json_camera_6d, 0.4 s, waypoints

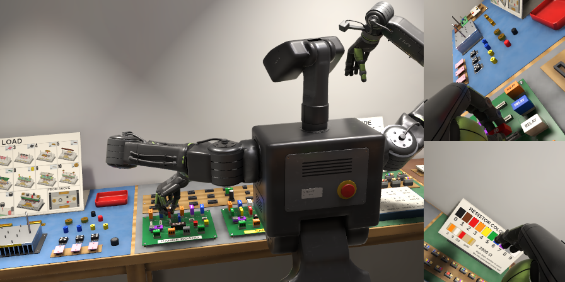R 476 -217 1502, 4 95 31, -13 -30 94, 96, tips 15 -12 123, 21 106 124, 4 106 125, -13 107 122, -28 104 102. L -145 235 1536, 1 95 30, 99 -5 12, 3, tips 15 -38 124, 23 -57 126, 5 -57 125, -10 -43 56, -22 -42 51. Base. Camera 753, -5 -95 -31
{"right": {"position": [0.476, -0.217, 1.502], "rotation": [-0.990, 0.081, -0.112, -0.132, -0.302, 0.944], "gripper": 0.096, "thumb": [0.015, -0.012, 0.123], "index": [0.021, 0.106, 0.124], "middle": [0.004, 0.106, 0.125], "ring": [-0.013, 0.107, 0.122], "little": [-0.028, 0.104, 0.102]}, "left": {"position": [-0.145, 0.235, 1.536], "rotation": [-0.133, -0.293, 0.947, 0.991, -0.049, 0.124], "gripper": 0.003, "thumb": [0.015, -0.038, 0.124], "index": [0.023, -0.057, 0.126], "middle": [0.005, -0.057, 0.125], "ring": [-0.010, -0.043, 0.056], "little": [-0.022, -0.042, 0.051]}, "base": [0.000, 0.000, 0.000]}

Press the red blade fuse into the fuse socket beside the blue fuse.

{"right": {"position": [0.476, -0.217, 1.502], "rotation": [-0.990, 0.082, -0.112, -0.132, -0.301, 0.944], "gripper": 0.096, "thumb": [0.015, -0.012, 0.123], "index": [0.021, 0.106, 0.124], "middle": [0.004, 0.106, 0.125], "ring": [-0.013, 0.107, 0.122], "little": [-0.028, 0.104, 0.102]}, "left": {"position": [-0.144, 0.247, 1.541], "rotation": [-0.150, -0.287, 0.946, 0.989, -0.029, 0.148], "gripper": 0.000, "thumb": [0.018, -0.063, 0.114], "index": [0.021, -0.044, 0.121], "middle": [0.005, -0.046, 0.119], "ring": [-0.010, -0.043, 0.056], "little": [-0.021, -0.042, 0.051]}, "base": [0.000, 0.000, 0.000]}
